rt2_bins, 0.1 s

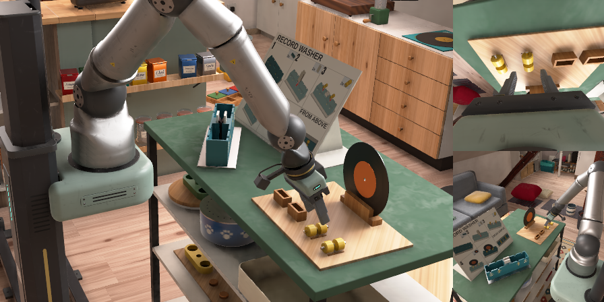R 409 -340 827, 40 -2 -92, 5 100 0, 50. Base. Camera -353 -1351 1555, 42 80 -43, 89 -46 2

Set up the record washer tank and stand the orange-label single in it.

0 128 128 120 128 128 128 140 128 128 128
